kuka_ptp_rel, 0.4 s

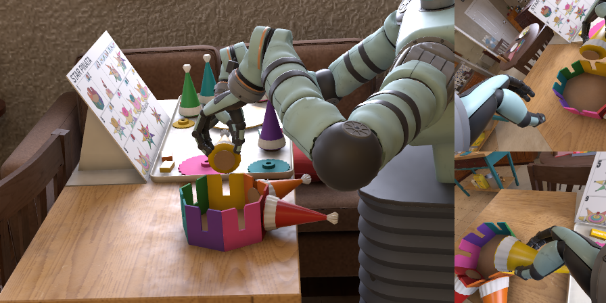R joints 52 22 -31 100 91 -97 99, 466 42 121, -47 62 -63, 87 21 -44, 40, tips 13 13 104, 18 65 105, 4 64 105. L joints 32 85 -4 141 103 -102 90, 395 279 223, 0 0 -100, -100 5 0, 36, tips 13 -15 105, 18 -64 105, 3 -64 105. Torso joints 236. Base. Camera 39 1453 716, 26 -89 -38, -96 -26 -7

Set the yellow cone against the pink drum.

R: PTP_REL {A1 -1.58, A2 -1.08, A3 -0.75, A4 -1.07, A5 -2.45, A6 1.89, A7 -2.13}
R: GRIP(24.8)
R: SET_middle({middle_x 0.2, middle_y -1.0, middle_z 1.0})
L: PTP_REL {A1 0.05, A2 0.00, A3 -0.05, A4 0.01, A5 0.01, A6 -0.02, A7 0.03}
